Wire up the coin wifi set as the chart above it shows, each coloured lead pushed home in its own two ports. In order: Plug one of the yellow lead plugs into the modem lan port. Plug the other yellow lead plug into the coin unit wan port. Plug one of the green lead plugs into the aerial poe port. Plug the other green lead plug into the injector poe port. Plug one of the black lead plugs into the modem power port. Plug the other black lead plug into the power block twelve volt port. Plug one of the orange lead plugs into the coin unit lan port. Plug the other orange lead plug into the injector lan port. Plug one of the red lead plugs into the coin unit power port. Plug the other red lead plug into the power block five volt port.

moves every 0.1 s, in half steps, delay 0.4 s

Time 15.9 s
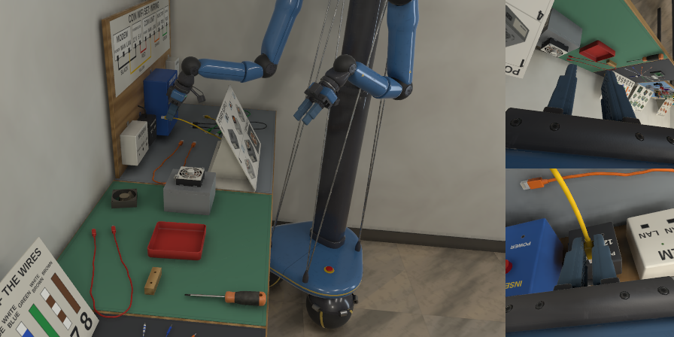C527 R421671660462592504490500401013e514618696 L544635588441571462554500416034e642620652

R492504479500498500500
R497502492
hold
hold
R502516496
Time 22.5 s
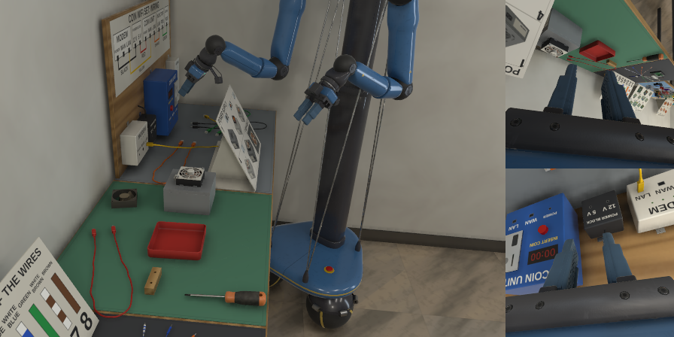C527 R437643668447584512477500403034e529622703 L544635588441571462554500416034e642620652

B497495480
R498500504 B494492465
B491490453
B490488443
B489486435
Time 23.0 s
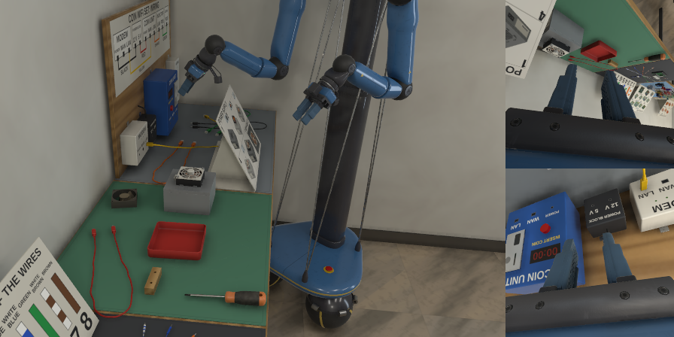C527 R436643673448584514474500403034e529622706 L541635590440571464552500415034e640620652

B487485429
B487486428
B488486430
B489487436
R502498498 B490488443
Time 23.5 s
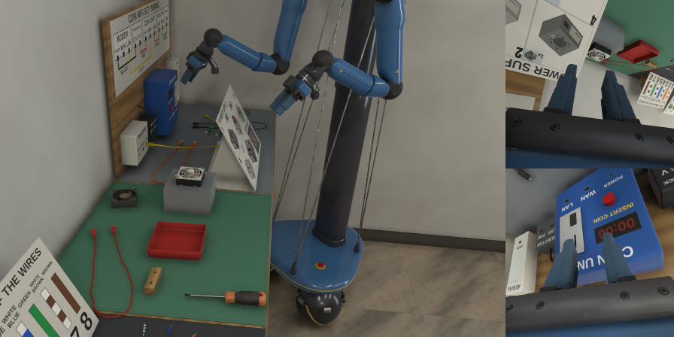C527 R435643719452584525453500412034e534622729 L519635614433571478531500405034e630620651

B492490453
B494493466
B496496480
hold
hold
